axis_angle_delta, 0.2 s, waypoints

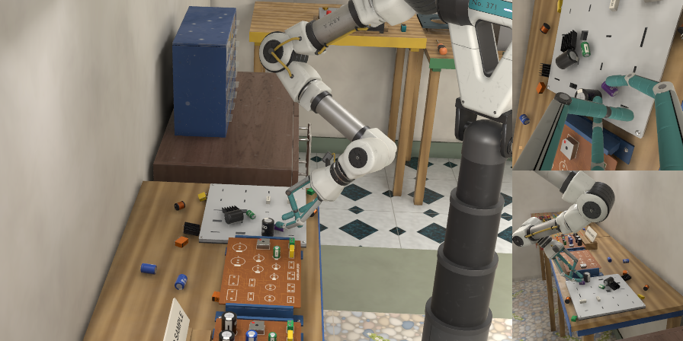R 290 -358 40, 27 -64 -72, -28 67 -69, 44, tips 0 46 164, 17 10 199, -17 10 200. Base. Camera 1498 844 1033, -61 -65 -45, -74 67 2

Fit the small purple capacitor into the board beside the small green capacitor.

position: -0.2 0.0 -0.6; thumb: 0.0 0.0 0.0; index: 0.0 0.1 0.0; middle: 0.0 0.0 0.0
base: 0.0 0.0 0.0
